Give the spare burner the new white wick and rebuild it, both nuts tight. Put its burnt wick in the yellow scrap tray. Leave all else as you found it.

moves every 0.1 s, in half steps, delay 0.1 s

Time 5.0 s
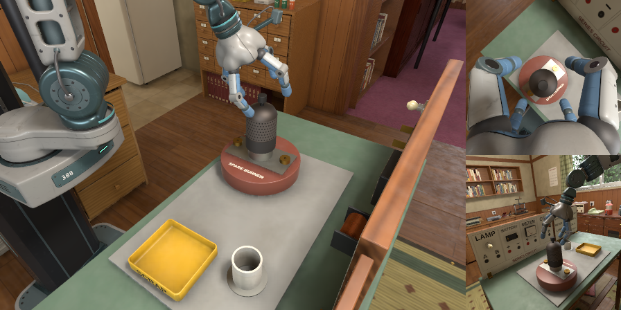C538 R515583411543590508450531419112t500434657i565500658m500565658r435500658e420498395

R500564500
R498560501
R498554501t500506500i494500500m500494500r506500500
R500542500t500503500i495500500m500495500r505500500
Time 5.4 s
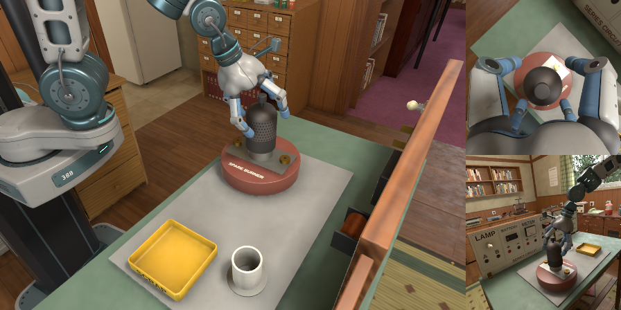C538 R515597411543590508450531419112t500434657i565500658m500565658r435500658e427499396

R500528500t500514499i478500498m500478498r522500498
R497514499t500505500i495500500m500495500r505500500
Rt500505500i497500500m500497500r503500500
hold
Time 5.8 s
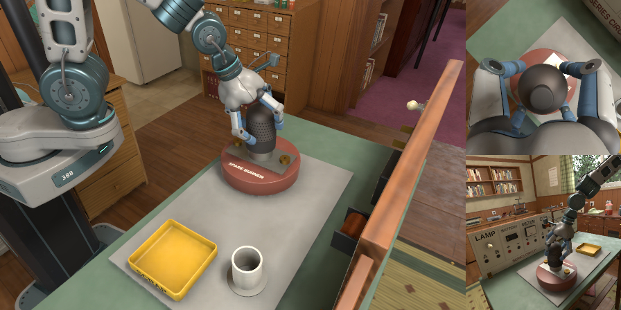C538 R514603411543590508450532419087t500445657i551500657m500551657r449500657e431499397

Rt500505500i495500500m500495500r505500500
Rt500505500i495500500m500495500r505500500
Rt500505500i495500500m500495500r505500500
Rt500505500i495500500m500495500r499500500
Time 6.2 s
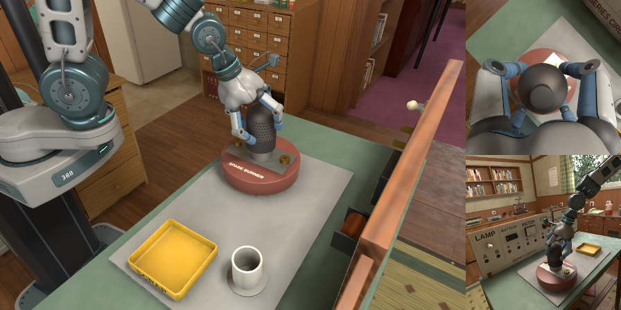C538 R514603411543590508451532419083t500449657i550500657m500550657r449500657e431499397

Rt500501500i499500500m500499500r501500500
Rt500512498i482500496m500481496r520500496
Rt500524493i464500487m500463487r539500487
Rt500533488i452500478m500452478r549500478
R500498500
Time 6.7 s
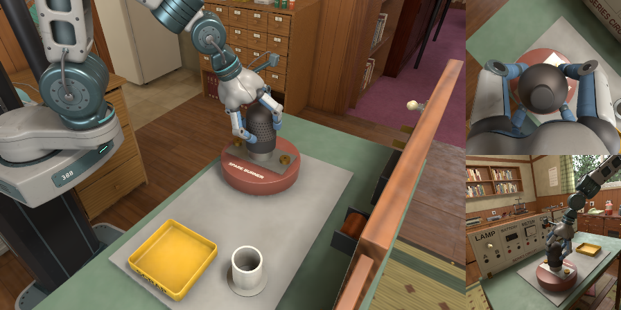C538 R514603411543590508450531419076t500452657i547500657m500547657r452500657e431499397

R500488500
R500476500
R500458500
R500448500
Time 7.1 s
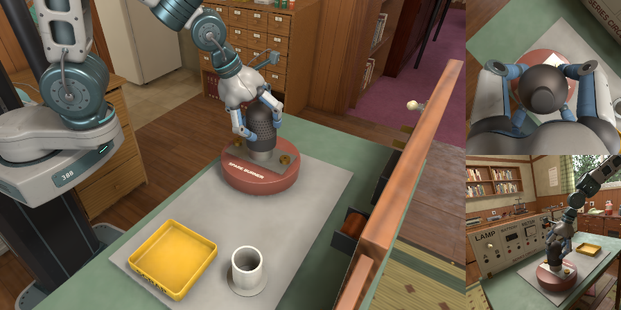C538 R514601411543590508450531419075t500453657i546500657m500547657r452500657e429499396

R500454500
R500468500
R500484500
hold
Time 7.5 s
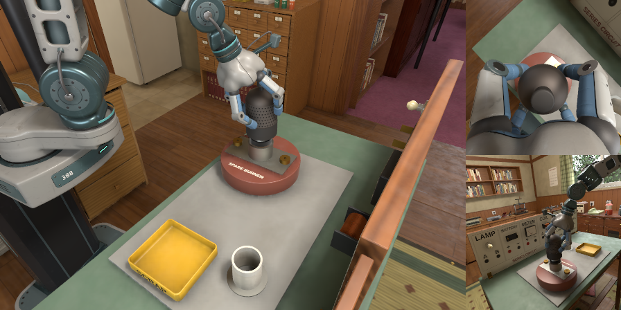C538 R514592411543590508451532419075t500453657i546500657m500547657r452500657e424498396

hold
R500498500
R500494500
R500480500
R504466498498502501500
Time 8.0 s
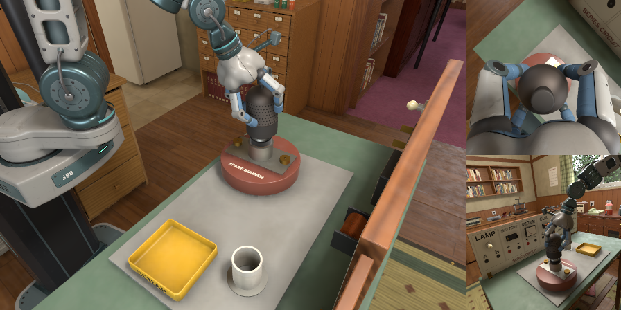C538 R515591411543590508451532419075t500453657i546500657m500547657r452500657e424498396

R528468493
R557482489500504500500
R579520483501506502500
R587552481501508502500
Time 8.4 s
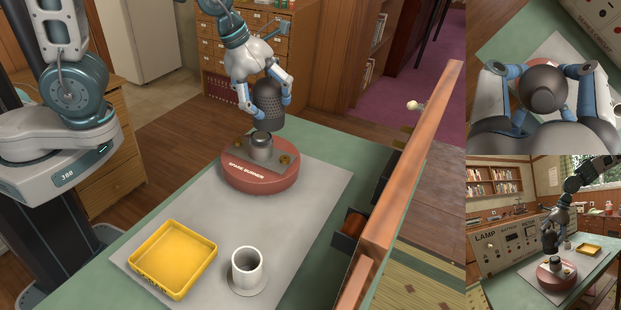C538 R521586410543590507449531420075t500453657i546500657m500547657r452500657e427499396

R589568482500508500500
R589570482499506498500
R588570483499506498500
R587570481500506500500
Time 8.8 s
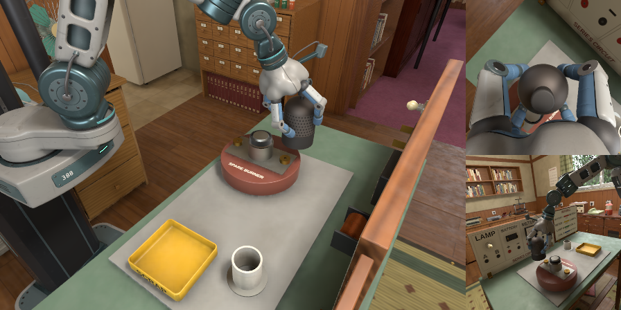C538 R540599406542591505444530422075t500453657i546500657m500547657r452500657e449506397

R587570481502506499500
R583568483501506497500m499453477
R556568488499506498500
R527564496
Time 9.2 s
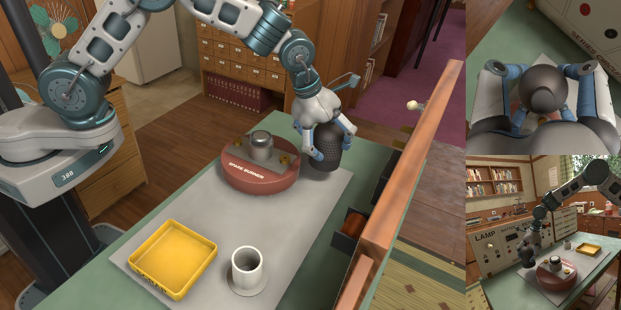C538 R558614402541591503440530425075t500453657i546500657m500547657r452500657e468521397

R507546501
R502526499
R497510499
R497502499
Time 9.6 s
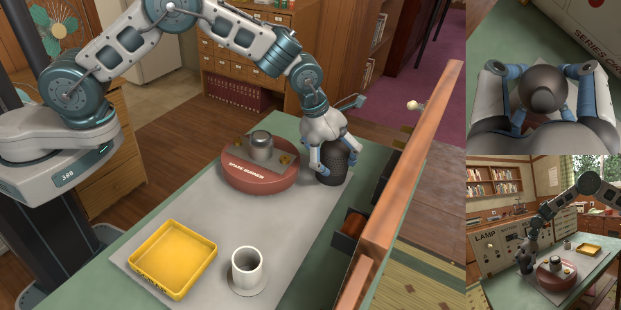C538 R562625402541591502440529426075t500453657i546500657m500547657r452500657e473528398

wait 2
R500502500t500516496i475500492m499474492r526500492
Rt500501500i499500500m500500501r499500500
R500500500t500498500i502500500m500502500r498500500
R498498501t500496500i504500500m500504500r496500500
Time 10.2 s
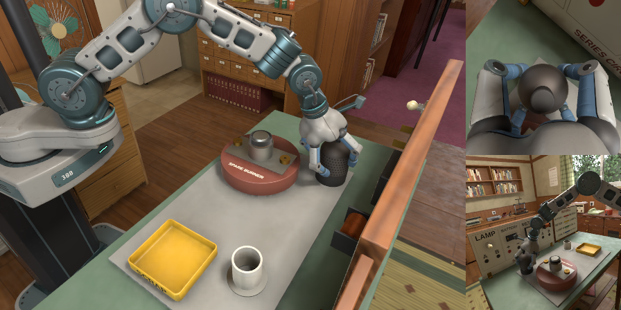C538 R562625402542591502440530426077t500451657i547500657m500547657r451500657e473528398

R500486500t500490500i511500500m500511499r491500500
R500466500t500484500i517500500m500516500r486500500
R500438500t500489500i512500500m500512500r489500500
R493422499501502502500t500508500i492500500m500492500r508500500
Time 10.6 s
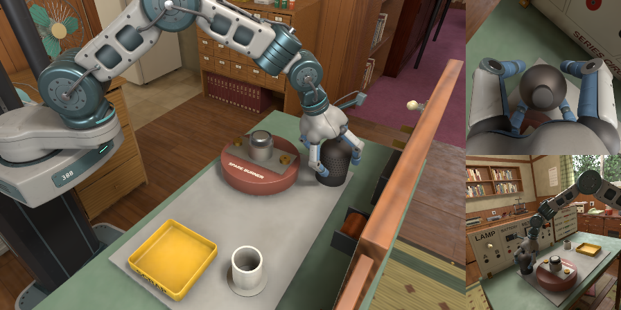C538 R562622402542591502440529426098t500440657i558500657m500558657r442500657e472526398

R468432498505512515500i488500500m500488500
R438458497512522532500t500513500i488500500m500488500r512500500
R416480497512532543500t500512500i488500500m500488500r512500500
R406494495511536548500t500512500i488500500m500488500r512500500
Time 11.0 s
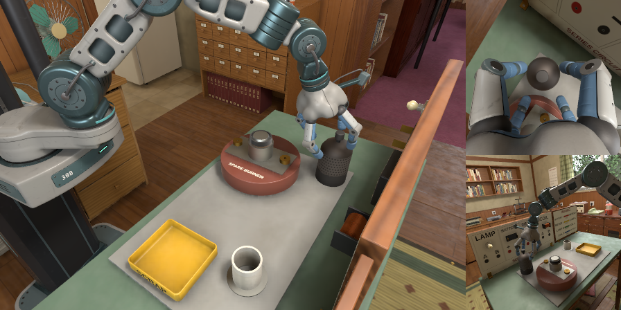C538 R555609402532595503431525432084t500448657i552500657m500551658r449500658e467520397

R411498497507534546500t500511500i488500500m500488500r512500500
R426500495504530540500t500511501i488500500m500487500r512500500
R445502496502522530500t500511500i488500500m500487500r512500500
R465502497501514520500t500512500i488500500m500487500r512500500
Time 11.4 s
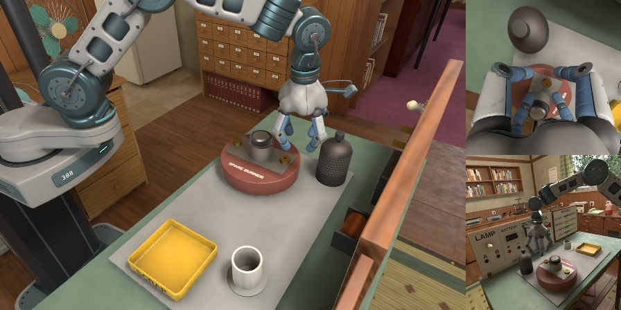C538 R536607401502600504412504453055t500463657i538500658m500537658r463500658e466519396

R482502500501506511500t500513500i488500500m500487500r513500500
Rt500512500i488500500m500487500r513500500
Rt500512500i488500500m500487500r513500500
R500500500t500506500i492500500m500494500r506500500
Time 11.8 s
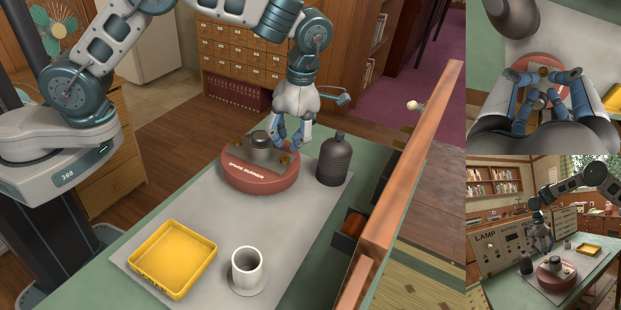C538 R531608400493600505409496459023t500479658i523500658m500521658r478500658e467520396

Rt500505500i494500500m500495500r505500500
Rt500503499i496500498m500495498r505500498
Rt500508496i489500494m500487494r513500494
Rt500501500i498500500m500500499r501500500
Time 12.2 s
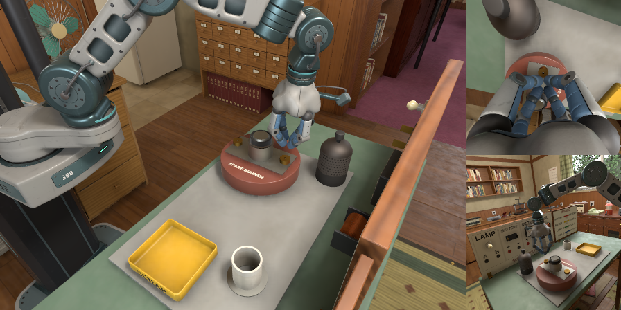C538 R531608401493600505409496459007t500487658i514500657m500513658r486500658e467520396

Rt500499501m500502501
R500510500
R498522501
R498536501
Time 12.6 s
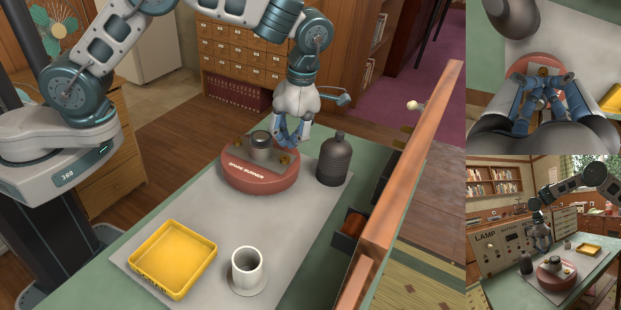C538 R531609401493600505409496459007t500487658i513500658m500513658r487500658e467520396

R501540502
R501536502
R498528501
R498528501
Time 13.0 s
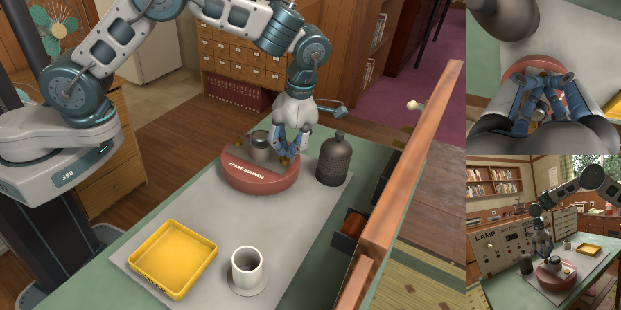C538 R531616401493600505409496459007t500487658i513500658m500513658r487500658e469522396

R500530500500492500500
R502520499504450498500
R499518498505406497500
R499518498507384496500t500498501
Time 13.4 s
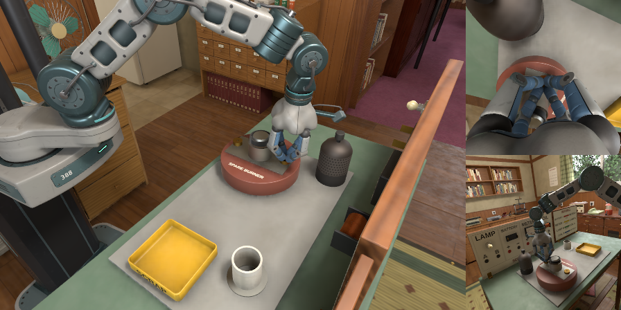C538 R531620401493600505416497446006t500488657i513500658m500513658r487500658e471524396

R499518498509380496500
R499518498509380496500
R499518498509378496500
R500518500509378496500e504514480
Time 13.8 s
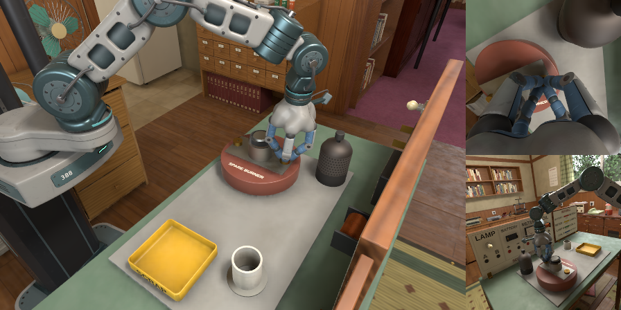C538 R531620401494600505487504401006t500487657i513500658m500512656r487500658e470524394

R500518500509378496500e504516480
R500518500509378496500m500502502
R499518498507380496500
R499518498509380496500t500501500m500503503
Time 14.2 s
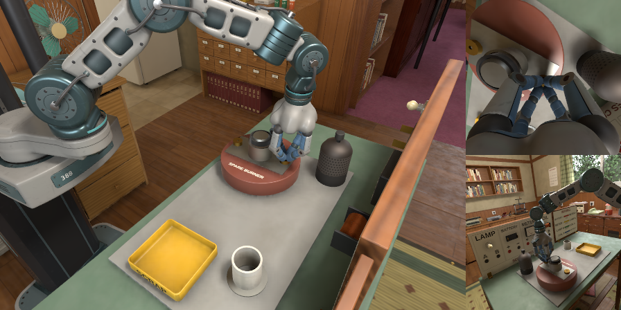C538 R531620401494600505569508428006t500486658i513500658m500511656r487500657e470525390

R499518498510378497500
R499518498510378497500
R499518498509378496500m500504503
R499518498509380496500m500505502r499500501
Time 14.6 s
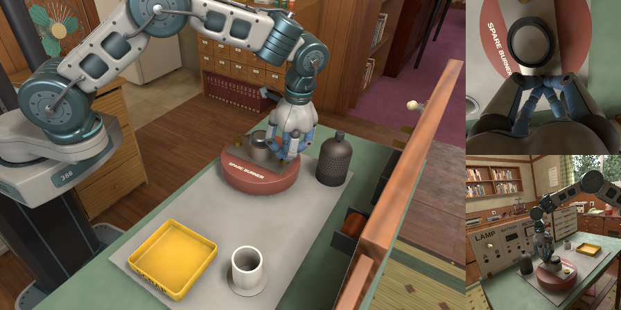C538 R531619401494600505599506509005t500487658i513500658m500511657r488500657e470527388

R500518500507380496500
R500518500507378496500m500506502
R500518500507378496500m500506503
R500518500509378496500e502524486
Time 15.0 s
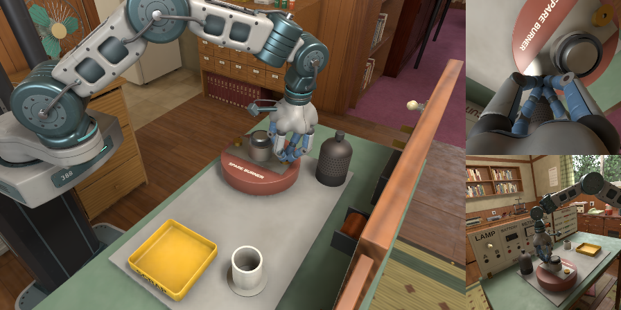C538 R531619401494600505555500583005t500488657i513500658m500512657r487500658e469529386

R500518500509378496500e501526484
R500518500509378496500
R500518500507388496500t500498501
R498518501505428497500
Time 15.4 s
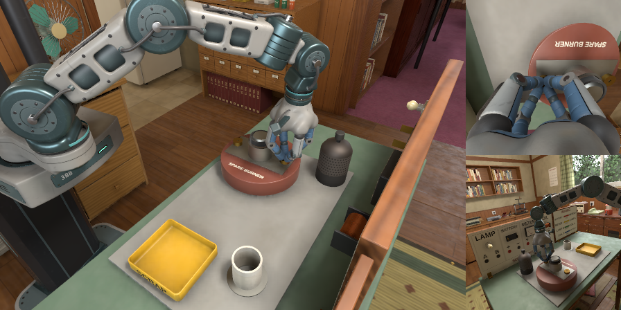C538 R531619401494600505470493595005t500489657i513500657m500513658r487500658e469532384

R498518501503472501500t500497501
hold
Rt500501500
R498516501t500501500i500500501
